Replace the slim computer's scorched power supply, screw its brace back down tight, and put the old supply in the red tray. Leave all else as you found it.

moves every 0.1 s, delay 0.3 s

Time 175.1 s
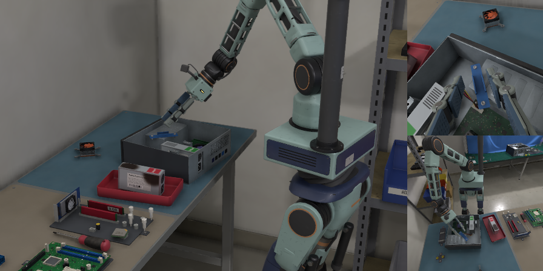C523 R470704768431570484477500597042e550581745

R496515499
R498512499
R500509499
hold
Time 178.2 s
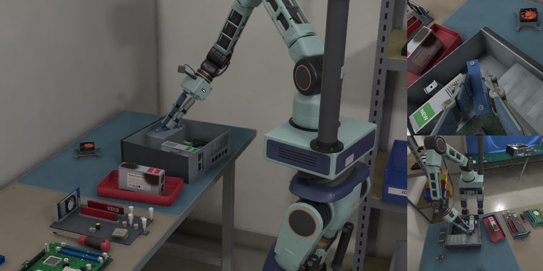C523 R472703756442573464447500585022e547580742

R507501483498481502500
R505500488498487502500
R503500493499492501500
R502500496
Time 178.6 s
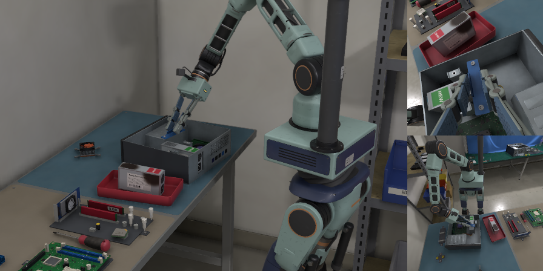C523 R476703747458572445421500561022e542584744

R500500499500499500500
hold
hold
R502501498
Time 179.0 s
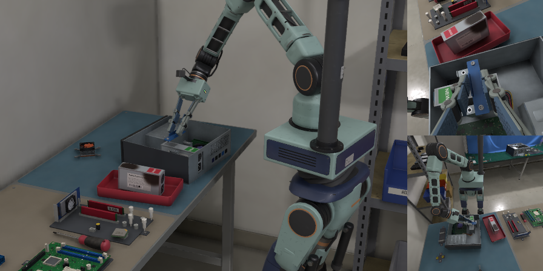C523 R477703744463571440415500553022e540586744

R504501496500499500500
R507502494
R510505491500499500500
R510507491500499500500
R508508493500499500500
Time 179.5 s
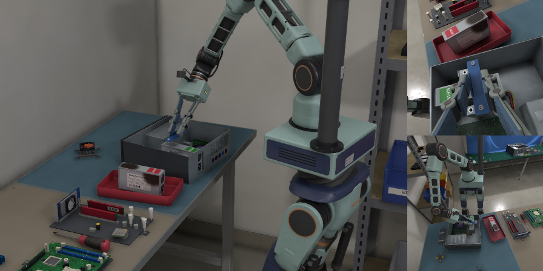C523 R478704744463571440415500552022e541586744

R505508496
R502509498
R501507499
R500505500
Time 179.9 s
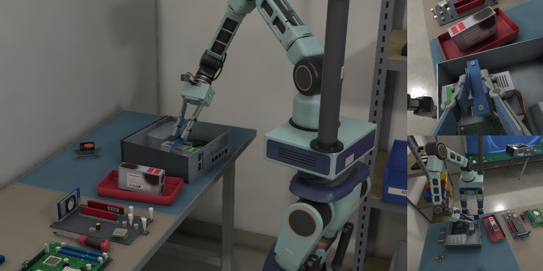C523 R482706740464571439414500551022e542586745

R500503500
R500502500
R500501500
hold
